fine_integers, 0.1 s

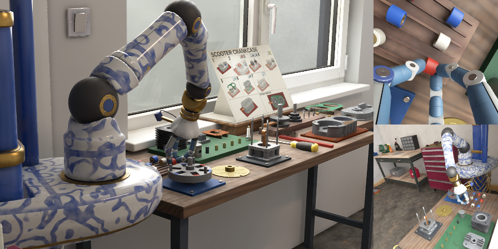R 444 386 33, -14 32 -94, 92 38 -1, 12, tips 0 -24 147, 7 5 146, -8 5 147. Base. Camera -354 -1316 567, 43 88 -22, 90 -44 1
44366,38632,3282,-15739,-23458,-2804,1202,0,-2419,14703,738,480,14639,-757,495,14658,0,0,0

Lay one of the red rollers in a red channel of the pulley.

44164,37369,5854,-16548,-22779,-2671,9,0,-1365,14322,243,-302,14205,-179,-294,14210,-16,-4,0
